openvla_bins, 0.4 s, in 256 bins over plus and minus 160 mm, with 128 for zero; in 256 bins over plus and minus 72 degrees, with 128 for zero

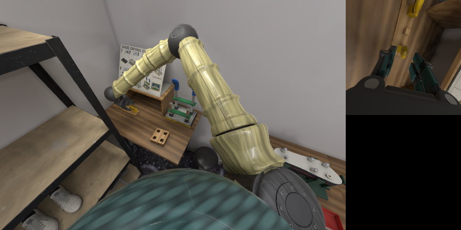R -342 -73 900, 5 22 97, 40 -90 18, 44. Base. Head -25 48. Camera 753, 0 -67 -74

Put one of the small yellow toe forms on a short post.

127 128 130 128 128 128 101 128 128 128 128 128
